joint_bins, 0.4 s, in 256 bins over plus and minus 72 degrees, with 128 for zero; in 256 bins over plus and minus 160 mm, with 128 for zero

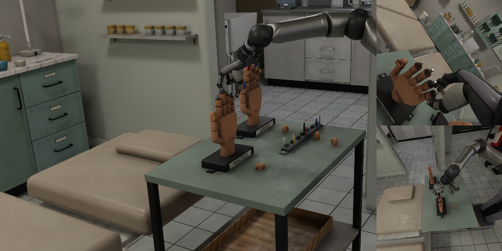R joints 122 32 66 86 -91 -60 49, 601 -57 1069, 1 0 -100, 99 14 1, 24, tips 12 21 105, 20 57 105, 5 59 105, -9 36 48. Torso joints 754. Base. Camera -180 1204 1468, 57 -76 -31, -81 -58 -8

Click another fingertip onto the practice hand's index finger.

131 153 139 141 149 125 77 109 128 127 128 128 129 128 128 128 128 128 128 131 128 128 128 128
